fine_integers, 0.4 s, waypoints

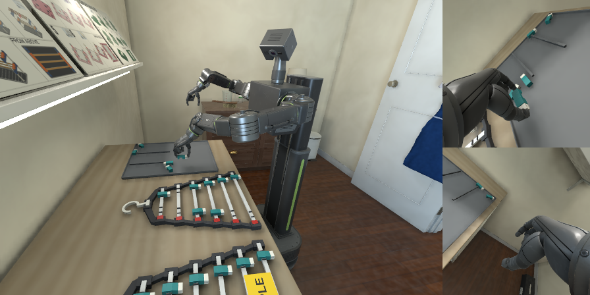R 379 -412 223, 0 0 -100, 96 -26 0, 36, tips 13 6 105, 12 72 106, 5 36 62, -8 34 56, -18 33 50. L 531 -22 67, 1 0 -100, -98 21 -1, 28, tips 13 -10 105, 12 -64 105, 5 -37 54, -8 -34 48, -18 -34 44. Base. Camera 674 857 523, -33 -84 -42, -94 35 4
37870,-41242,22305,24929,19044,-20,3559,1272,602,10462,1248,7221,10557,520,3622,6199,-812,3375,5554,-1769,3315,4977,53148,-2153,6663,-19744,24404,-131,2814,1271,-969,10469,1193,-6392,10518,517,-3694,5382,-811,-3385,4841,-1795,-3390,4361,0,0,0

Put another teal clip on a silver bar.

37861,-41268,22311,24926,19043,-21,3596,1281,591,10489,1249,7238,10556,521,3622,6209,-814,3376,5564,-1835,3313,4898,55886,10104,6645,-20111,24056,-23,1301,1363,-2663,10268,1423,-4788,10228,516,-3690,5374,-810,-3526,4698,-1807,-3534,4317,2,-5,4
